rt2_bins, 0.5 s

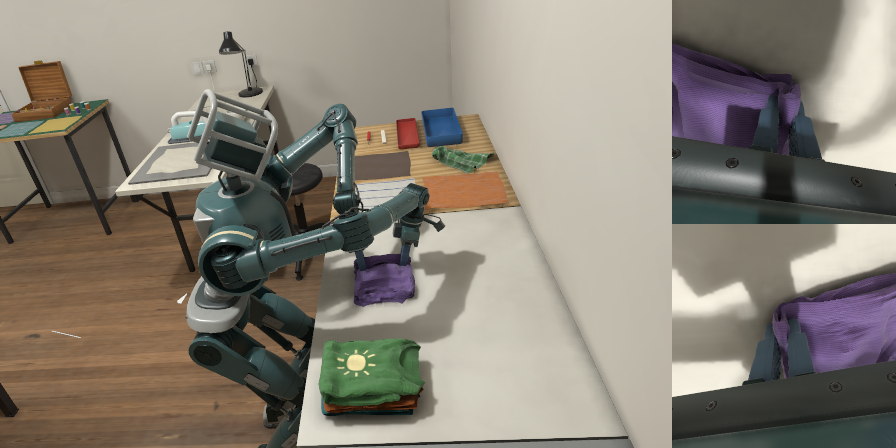R 469 20 23, -25 -14 -96, 5 -99 13, 9. L 344 15 20, 11 -14 -98, -3 99 -15, 11. Base. Camera 465 -1272 950, -12 85 -51, 99 5 -14

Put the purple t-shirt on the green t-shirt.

0 128 123 142 130 129 128 245 128 122 142 131 128 128 243 128 128 128
